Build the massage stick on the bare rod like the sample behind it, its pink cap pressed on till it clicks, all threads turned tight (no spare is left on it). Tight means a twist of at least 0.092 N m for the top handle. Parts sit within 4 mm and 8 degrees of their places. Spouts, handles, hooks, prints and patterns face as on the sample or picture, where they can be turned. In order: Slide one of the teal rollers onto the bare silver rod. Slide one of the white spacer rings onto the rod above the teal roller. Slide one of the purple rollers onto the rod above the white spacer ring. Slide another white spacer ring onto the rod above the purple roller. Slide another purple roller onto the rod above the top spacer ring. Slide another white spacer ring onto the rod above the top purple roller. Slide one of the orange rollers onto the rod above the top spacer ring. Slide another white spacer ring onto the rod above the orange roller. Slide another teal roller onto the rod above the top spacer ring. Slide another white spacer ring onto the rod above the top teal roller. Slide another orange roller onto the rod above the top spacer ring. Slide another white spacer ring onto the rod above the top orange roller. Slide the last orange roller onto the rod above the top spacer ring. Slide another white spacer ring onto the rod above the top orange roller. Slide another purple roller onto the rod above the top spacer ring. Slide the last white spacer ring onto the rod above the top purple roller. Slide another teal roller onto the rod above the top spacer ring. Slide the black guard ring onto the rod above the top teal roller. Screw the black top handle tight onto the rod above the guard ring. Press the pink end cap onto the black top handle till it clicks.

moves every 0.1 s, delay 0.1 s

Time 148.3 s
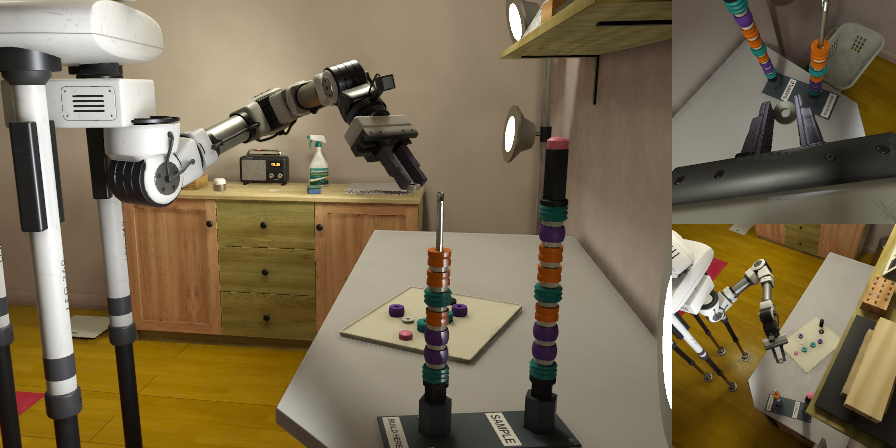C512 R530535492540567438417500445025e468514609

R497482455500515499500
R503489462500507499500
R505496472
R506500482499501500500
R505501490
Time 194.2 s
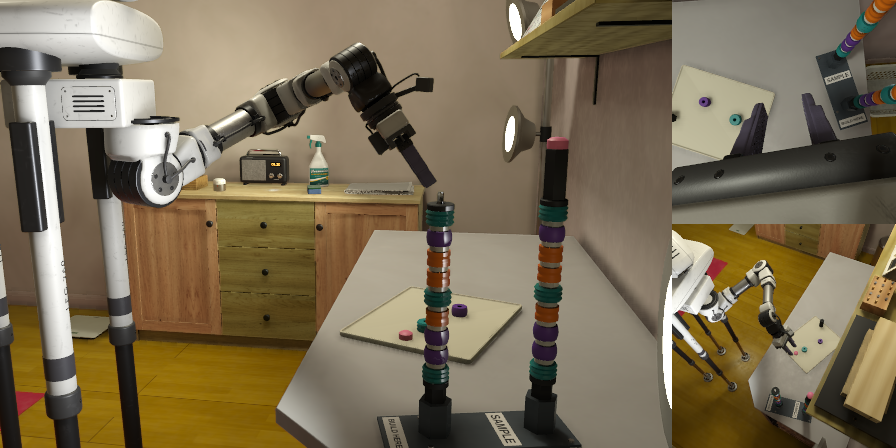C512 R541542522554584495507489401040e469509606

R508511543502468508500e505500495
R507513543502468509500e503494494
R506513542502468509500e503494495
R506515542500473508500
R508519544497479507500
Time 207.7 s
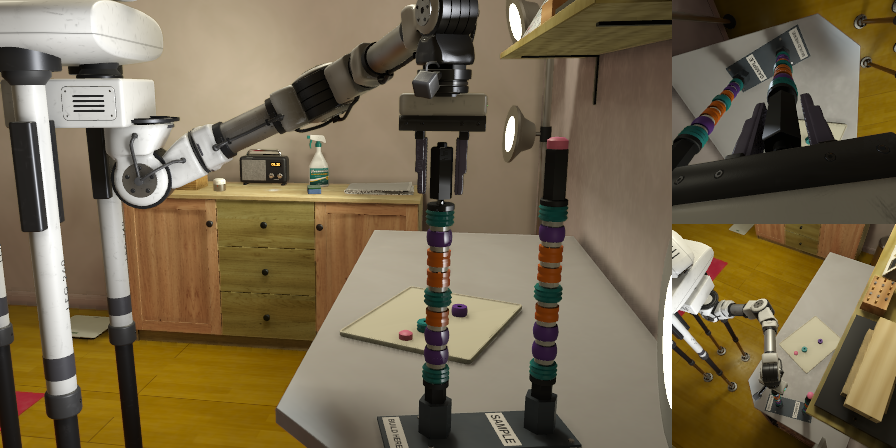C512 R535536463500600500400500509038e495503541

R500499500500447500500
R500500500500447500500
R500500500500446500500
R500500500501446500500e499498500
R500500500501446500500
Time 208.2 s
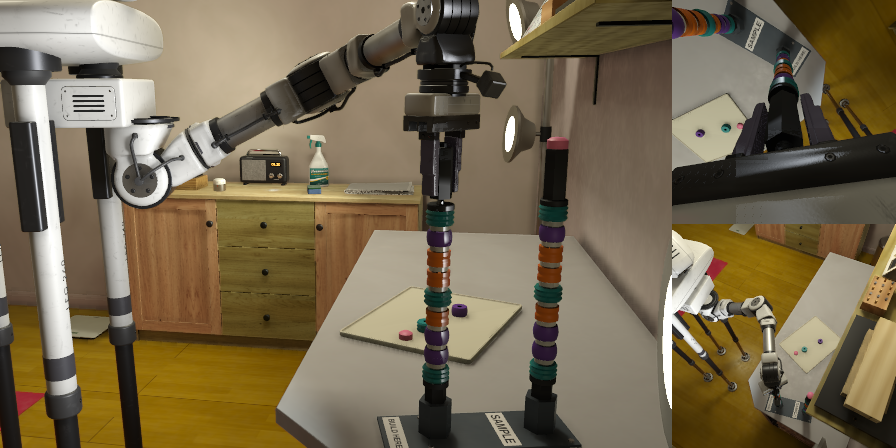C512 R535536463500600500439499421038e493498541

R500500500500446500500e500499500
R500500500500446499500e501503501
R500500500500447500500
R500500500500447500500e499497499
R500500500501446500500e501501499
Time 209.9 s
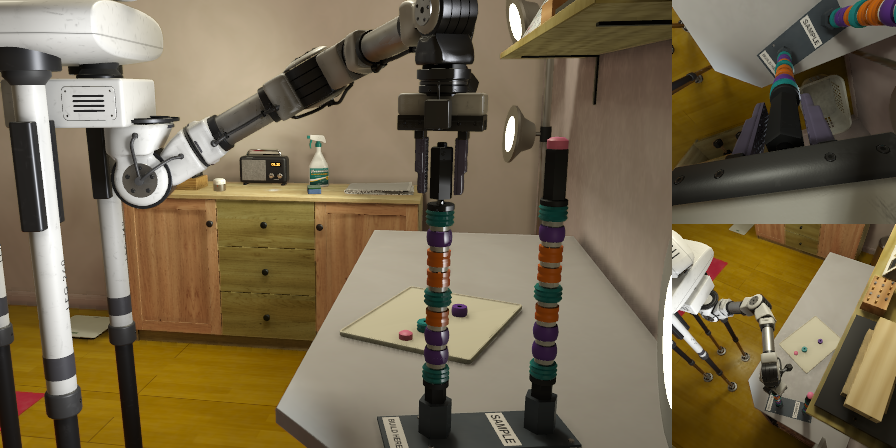C512 R535536463500600500594500467034e492496541

hold
R500500500500503500500
R500500500500522500500
R500500500500543500500
R500500500500552500500
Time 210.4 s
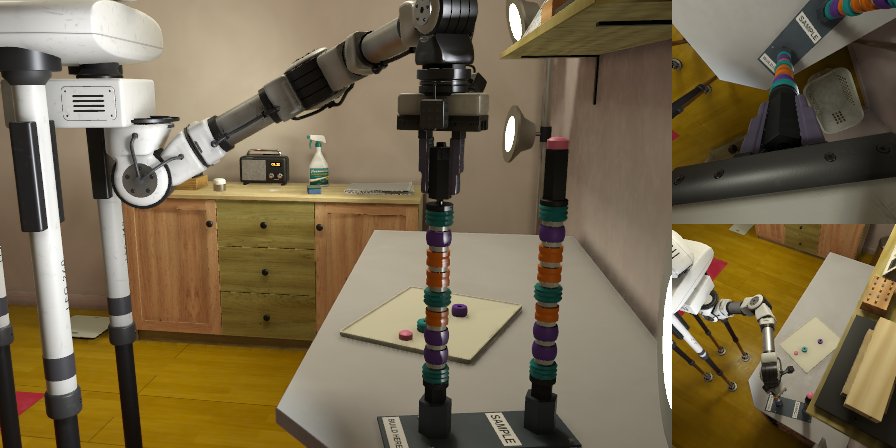C512 R535536463500600500584500446027e492497541

R500500500500553500500
R500500500500554500500
R500500500500554500500
R499500500500554501500
R499500500500554501500
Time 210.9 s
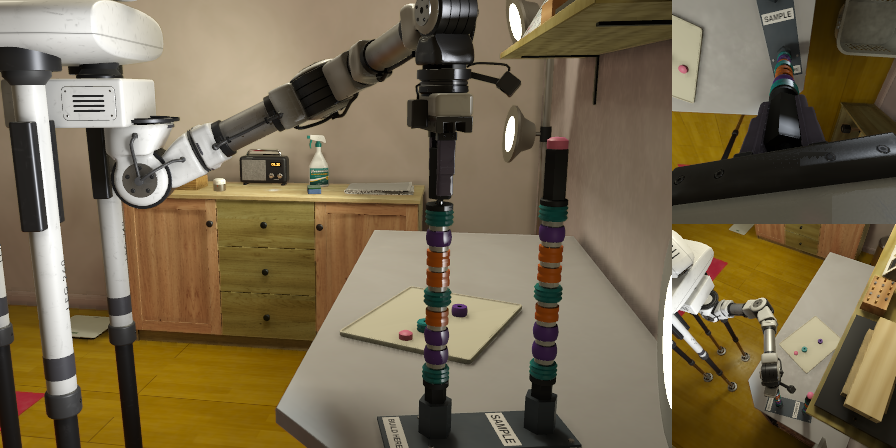C512 R535536463501600500490500400027e495502541

R499500500500554501500
R500500500500553501500
R500500500500553501500
R499500501500554501500
R499500501500554501500
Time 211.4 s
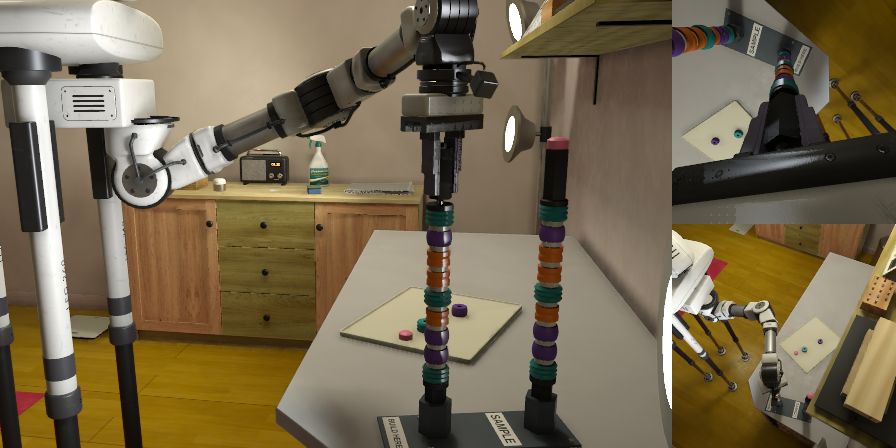C512 R535536463501600500416501446027e496506540

R499500501500554501500
R499500500500554501500
R499500500501554501500
R500500500501554501500
R500500500500553501500e499497499
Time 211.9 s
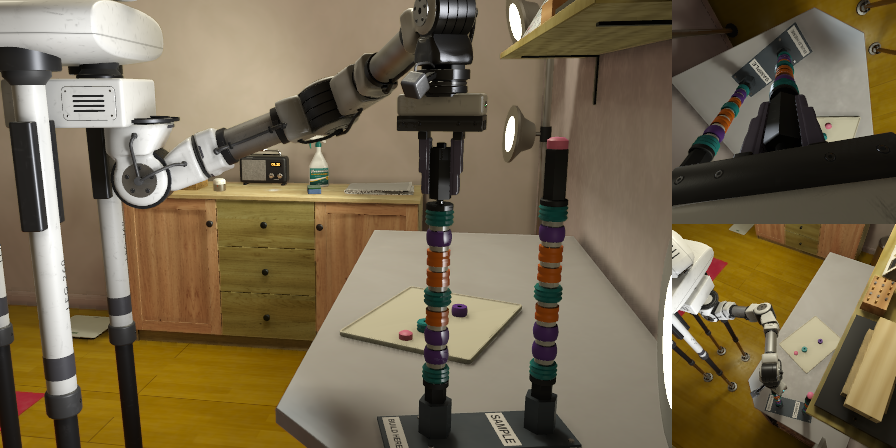C512 R535536463501600500410501543027e497509540

R500500501500553501500
R499500501500554501500
R499500500501554501500
R499500500501554501500
R500499501501554501500e498495499
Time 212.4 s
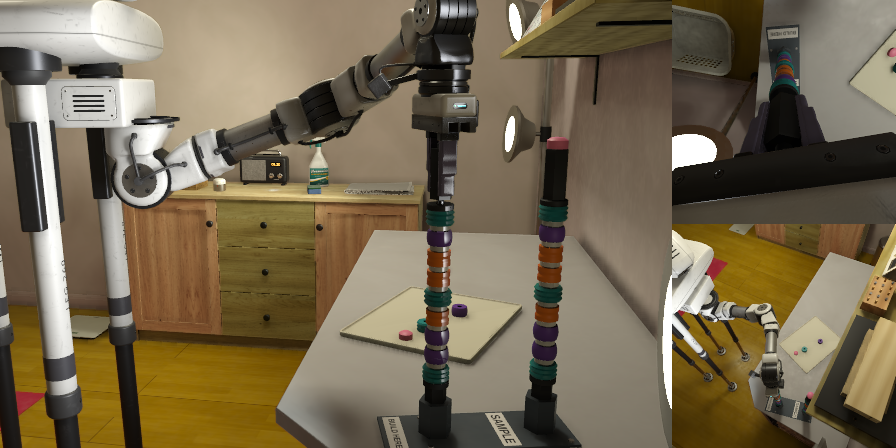C512 R535536463501600500498500600027e498510540

R500499501500554501500
R500499501500553501500
R499499500501550500500
R499499500501532500500
hold
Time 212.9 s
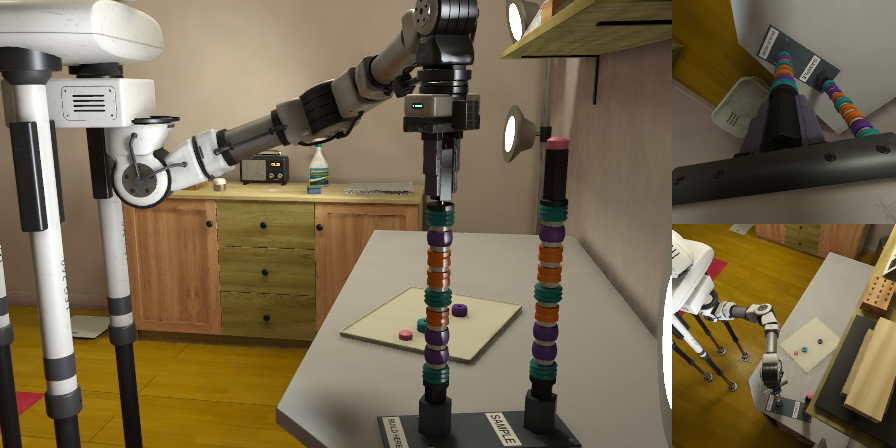C512 R535536463501600500573500568027e498510540

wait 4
R499498501
hold
hold
hold
R500499501501500501511
hold
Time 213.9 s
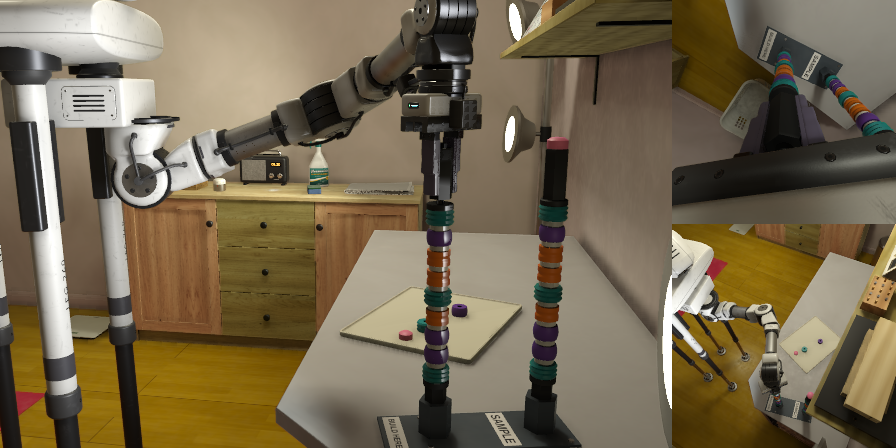C512 R535536463500600499576500565027e498510540

hold
hold
R499499500
hold
R500500500500488500500
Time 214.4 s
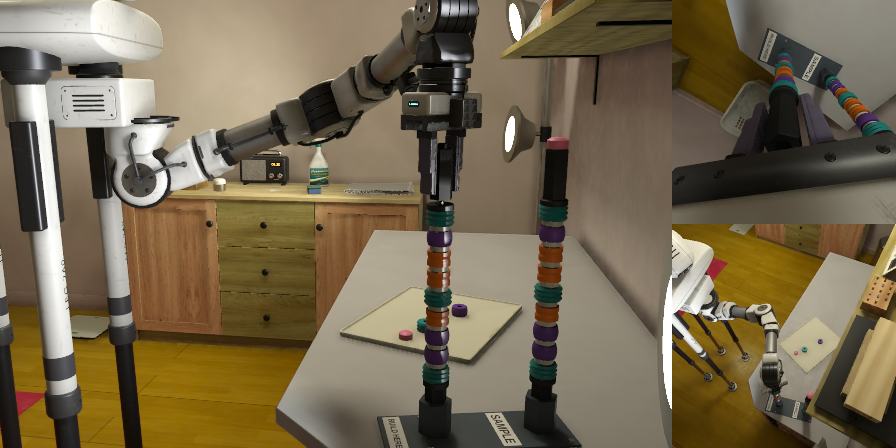C512 R535535463500600500576500565038e498510540

R500500500500467500500
R500500500500452500500
R500500500501447500500
R500500500501446500500
R500500500500446500500
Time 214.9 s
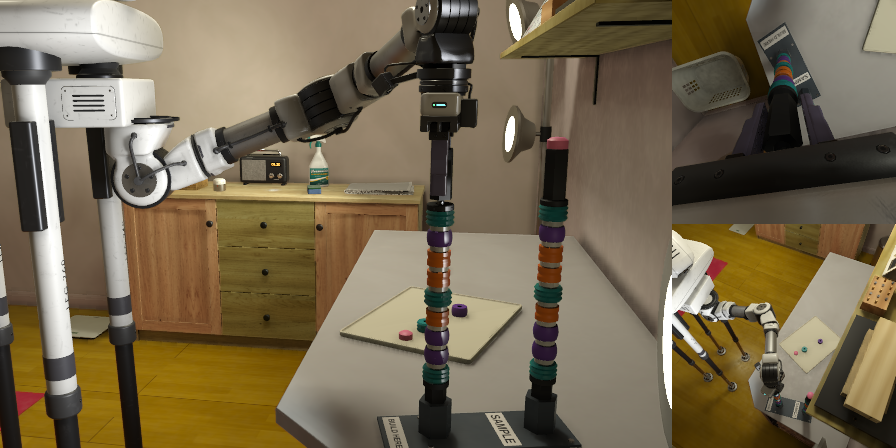C512 R535536463500600501514499599038e497508540

R500500500500446500500
R500500500500446500500
R500499500500447500500
R500500500500447500500
R500500500501446500500
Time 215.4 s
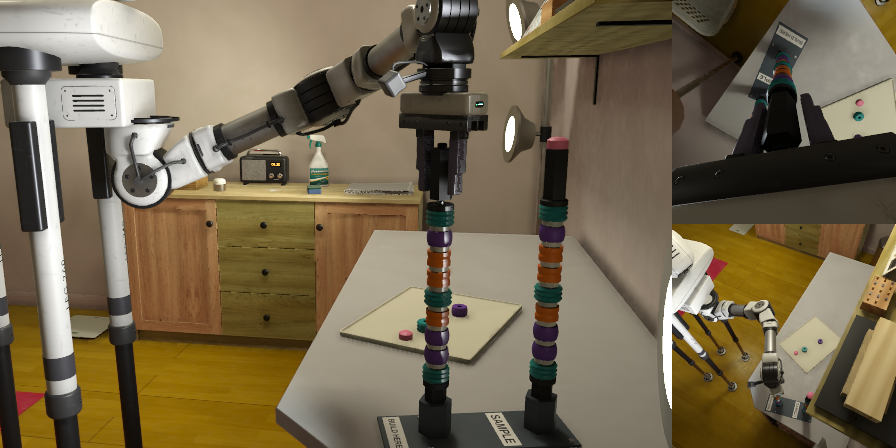C512 R535535463500600500424500565038e496505541

R500500500501446500500
R500500500500446500500
R500500500500446500500
R500499500500447500500
R500500500500447500500
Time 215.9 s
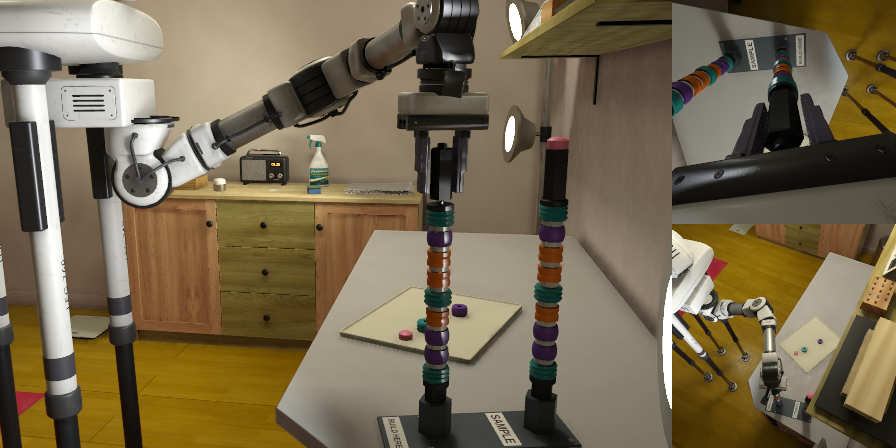C512 R535536463499600500405499470038e494501541

R500500500501446500500e497495500
R500500500501446500500e499498499
R500500500500446500500
R500500500500446500500e500500501
R500500500501446500500e500502500
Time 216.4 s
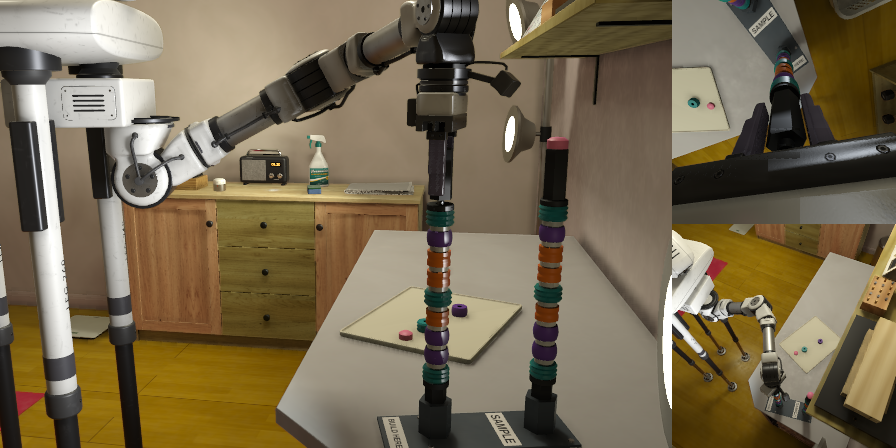C512 R535535463500600500485499401038e493498541

R500500500501447500500
R500500500500447500500e502502500
R500499500500446499500
R501501500501446500500e500501500
R500500500501446500500e501503499
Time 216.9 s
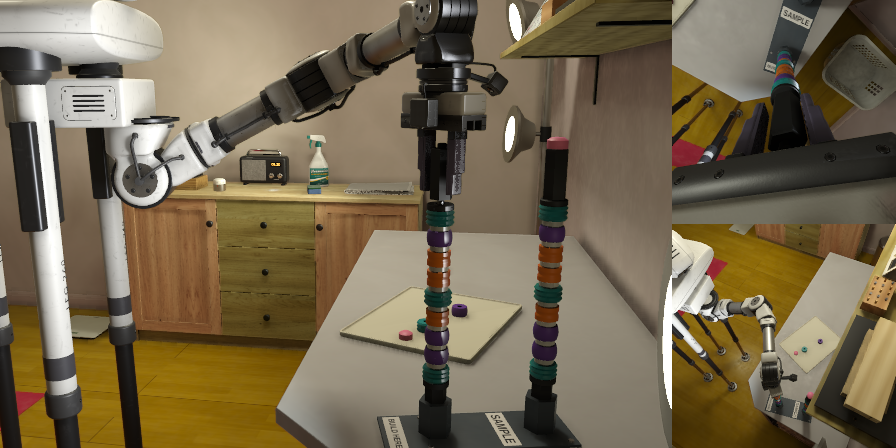C512 R535535463500600500575500434038e493498541

R500500500500458500500
R500500500500480500500
R500500500500495500500
hold
R500500500500500500462
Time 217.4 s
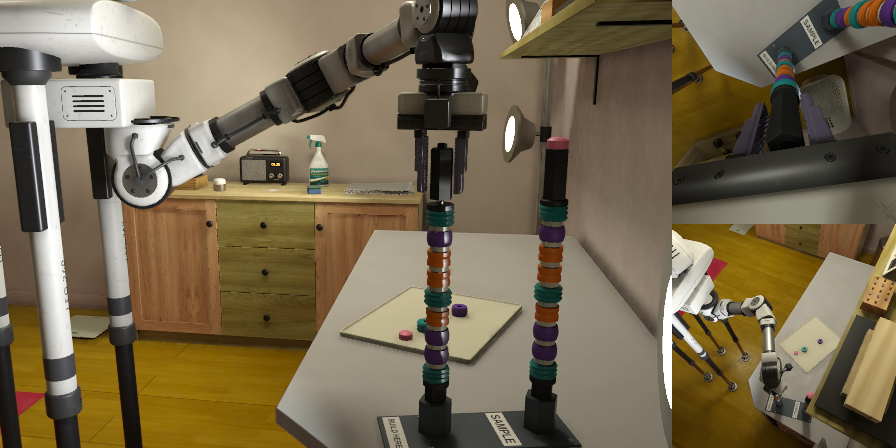C512 R535536463500600500594500467038e493498541

hold
hold
hold
hold
hold
R500500500500512500500
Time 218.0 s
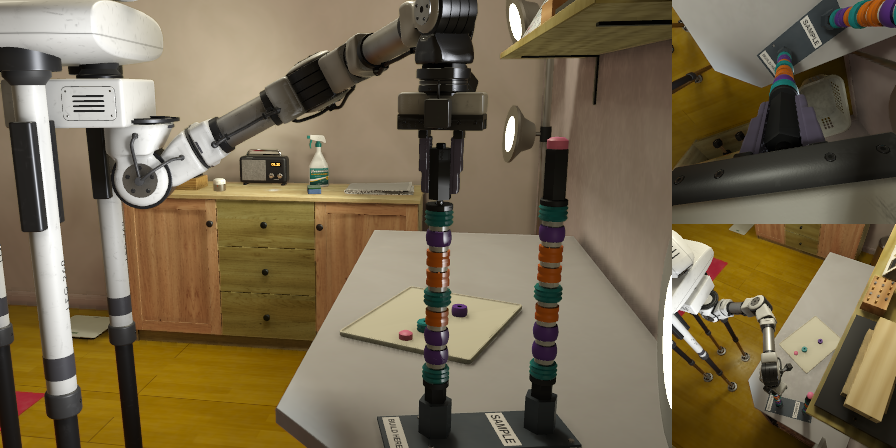C512 R535536463500600500594500467027e493498541

R500500500500534500500
R500500500500549500500
R500500500500553500500
R499500500500553501500
R499500500500554501500
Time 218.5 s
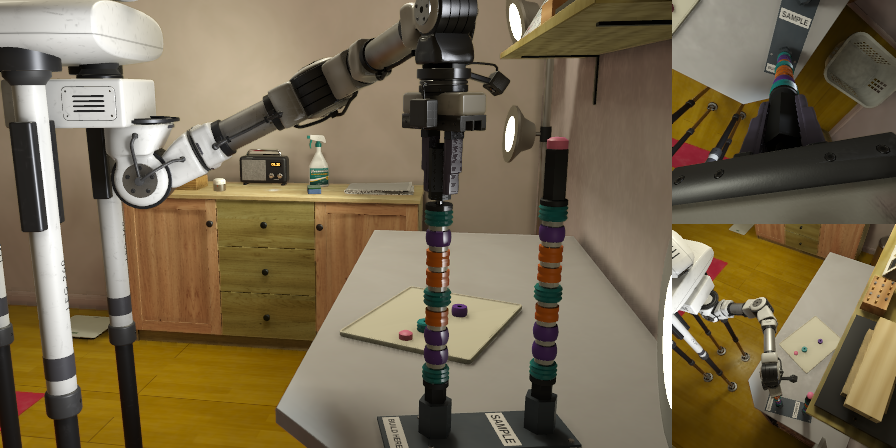C512 R535536463501600500549500413027e494501541

R499500500500554501500
R499500500500554501500
R499500500500554501500
R499500500500554501500
R499500500500553501500
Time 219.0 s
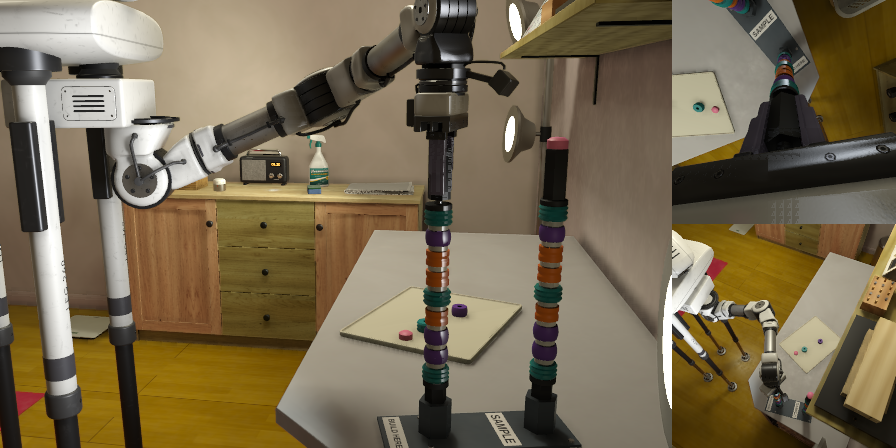C512 R535536463501600500443500418027e496506541

R499500500500553501500
R499500501500554501500
R499500501500554501500
R500500501501554501500
R500500500501554501500
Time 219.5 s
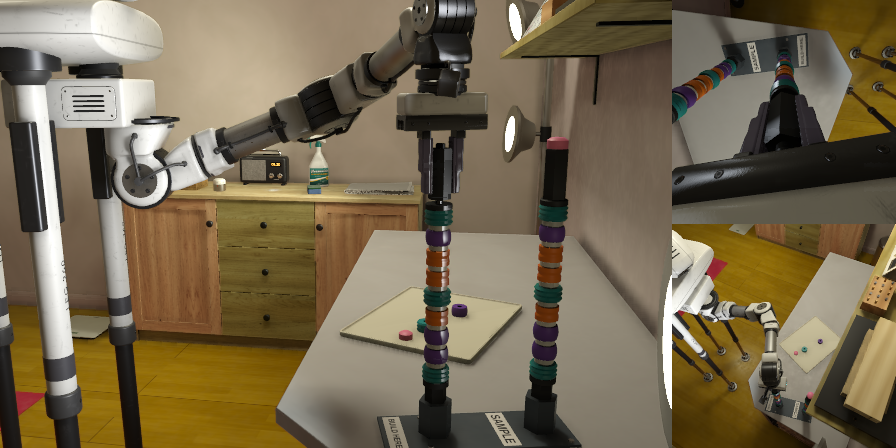C512 R535536463501600499400501494027e497508541

R500500500501554501500e499497497
R499500501501554501500
R499499501501553501500
R500499501501553501500
R500499501501554501500e498496499
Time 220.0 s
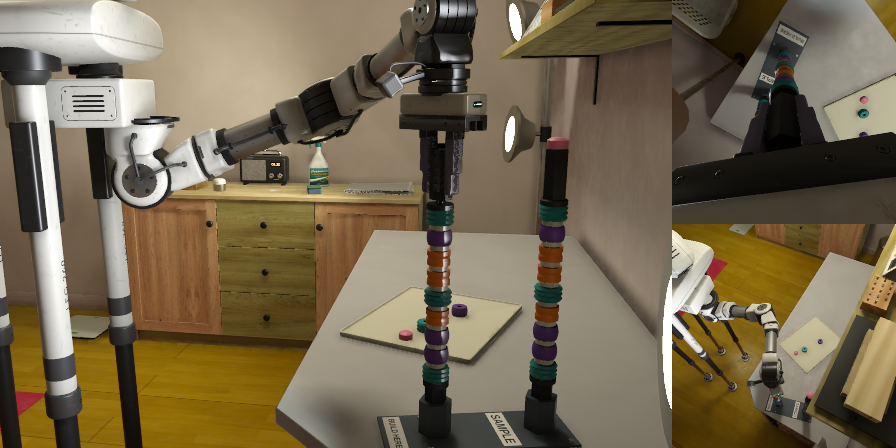C512 R535536463501600499449501586027e498510540

R499499501501554501500
R499499501501554500500
R499499500501554500500
R500499500501554500500
R500499500501554500500
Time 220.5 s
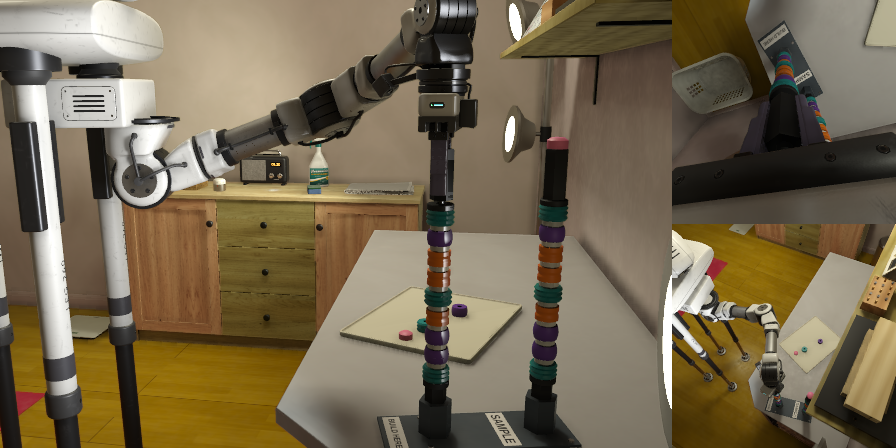C512 R535536463501600499537500593027e498510540

R500499501500541500500
R500499501500520500500
hold
hold
R499499500501500500511
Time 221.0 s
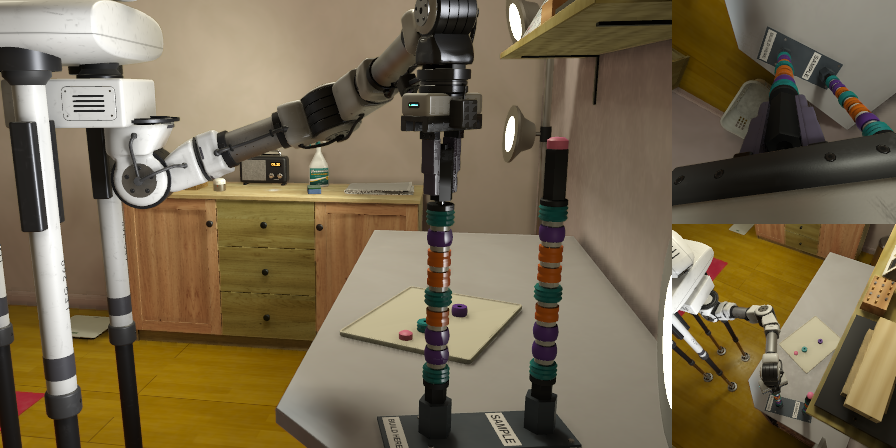C512 R535536463500600499576500565027e498511540

hold
hold
hold
R500500500500496501500
R500500500500478500500
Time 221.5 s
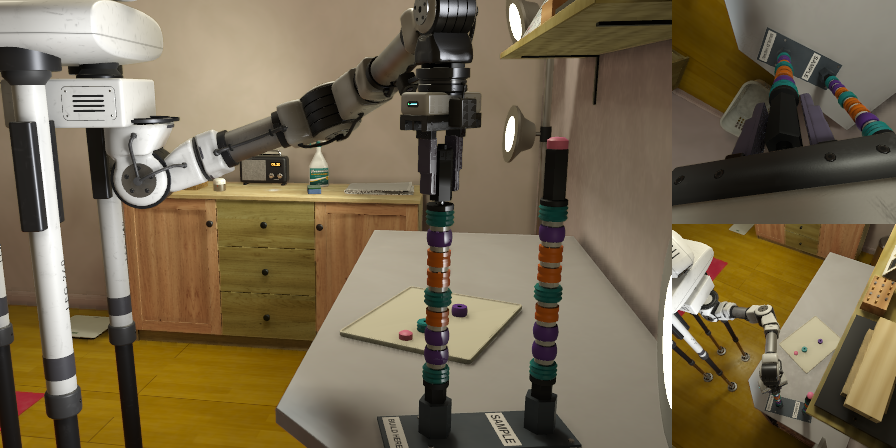C512 R535535463500600500576500566038e498511539

R500500500500458500500
R500500500500448500500
R500501500501446500500
R501501500501446500500
R500500500500446500500
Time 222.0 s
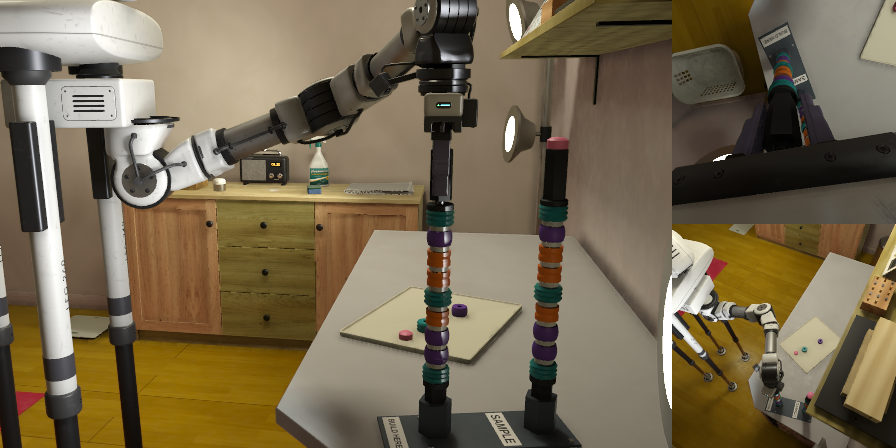C512 R535536463500600501503499600038e498509540

R500499500500446500500
R500499500500446500500
R500500500500447500500
R500500500500447500500
R500500500500446500500
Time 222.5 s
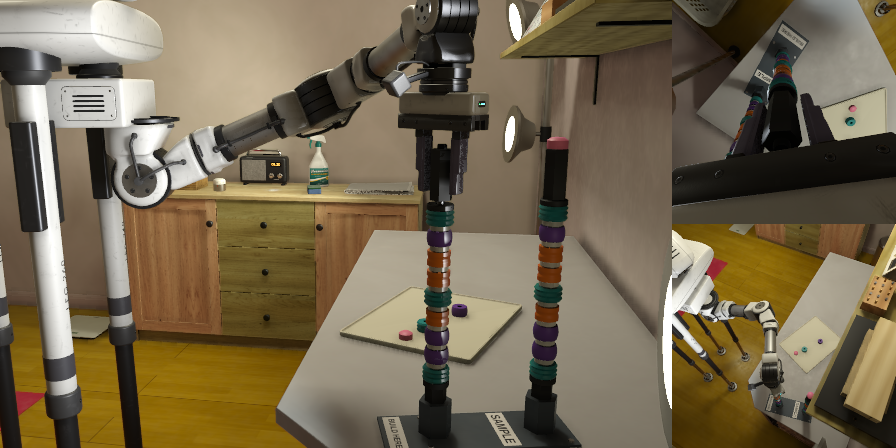C512 R535535463500600500418500557038e496506540

R500500500500446500500
R500500500500446500500
R500500500501446500500
R500500500500446500500
R500500500500447500500
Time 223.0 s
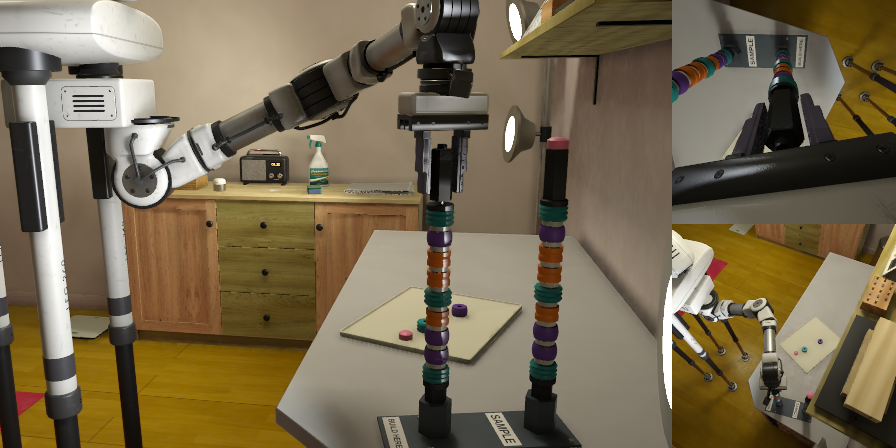C512 R535536463500600500408500460038e495502541

R500500500500447500500
R500499499501446500500
R500500500501446500500e498497500
R500500500500446500500
R500500500500446500500e501501501
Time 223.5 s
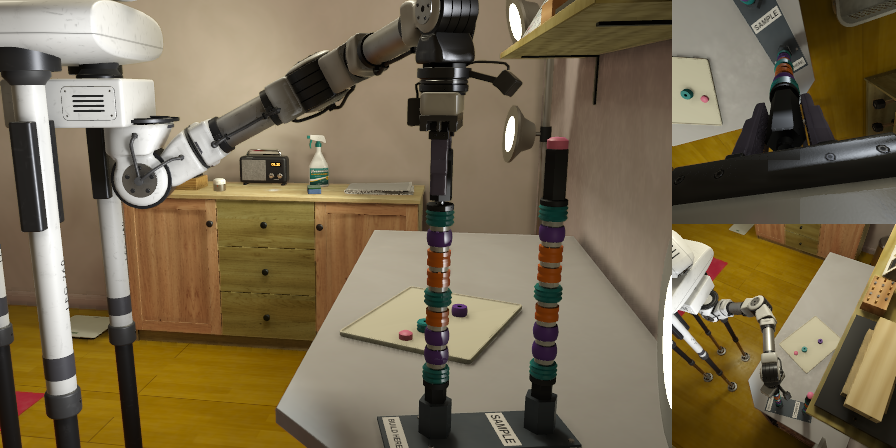C512 R535536463500600500484500401038e493498541

R500500500501446500500e501503500
R500501500501447500500
R500500500500447500500e500499500
R500499500500446500500e501502501
R500500500501450500500
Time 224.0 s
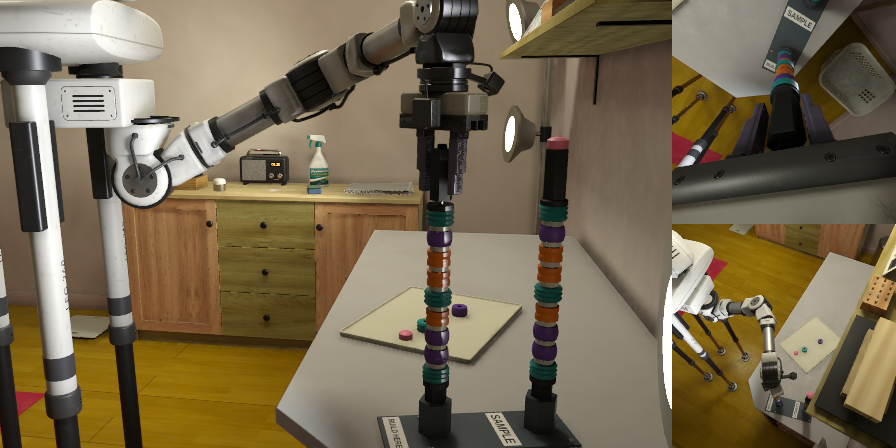C512 R535535463500600500581500442038e493498541

R500500500501469500500
R500500500500488500500
hold
R500500500500500500496
hold
